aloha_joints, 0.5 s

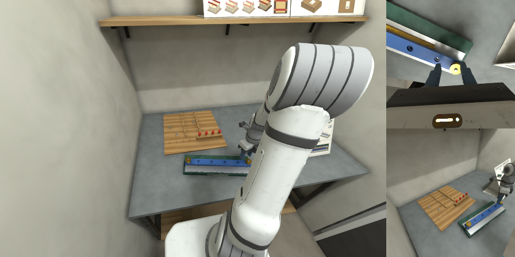R joints 32 14 128 0 37 130, 390 -207 108, 0 0 -100, 30 -95 0, 41. Torso joints 434. Base. Camera 6 135 692, 73 -13 -67, -17 -98 0
[0.563, 0.250, 2.242, 0.008, 0.648, 2.268, 0.37, 0.434, 0.000, 0.000, 0.000]

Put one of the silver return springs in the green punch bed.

[0.285, 0.337, 2.123, 0.009, 0.684, 1.883, 0.23, 0.434, 0.000, 0.000, 0.000]
